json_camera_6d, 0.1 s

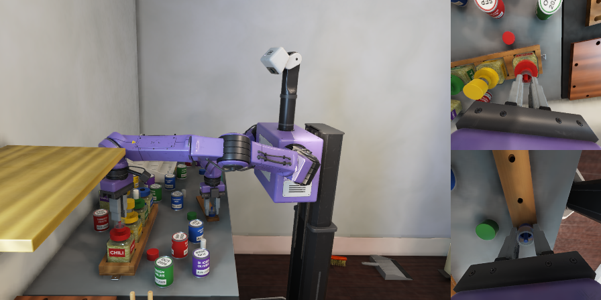R -56 253 1340, -3 97 26, 96 -4 29, 31. L -320 196 977, -4 96 26, -33 23 -91, 17. Base. Camera 627, 4 -96 -26
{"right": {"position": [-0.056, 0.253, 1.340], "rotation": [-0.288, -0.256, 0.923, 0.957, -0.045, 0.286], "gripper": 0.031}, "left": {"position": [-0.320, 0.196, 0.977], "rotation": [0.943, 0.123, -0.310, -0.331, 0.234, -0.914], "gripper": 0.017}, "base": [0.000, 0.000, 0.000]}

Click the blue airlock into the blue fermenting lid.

{"right": {"position": [-0.056, 0.253, 1.340], "rotation": [-0.289, -0.255, 0.923, 0.957, -0.046, 0.287], "gripper": 0.020}, "left": {"position": [-0.321, 0.198, 0.977], "rotation": [0.943, 0.122, -0.311, -0.332, 0.234, -0.914], "gripper": 0.017}, "base": [0.000, 0.000, 0.000]}
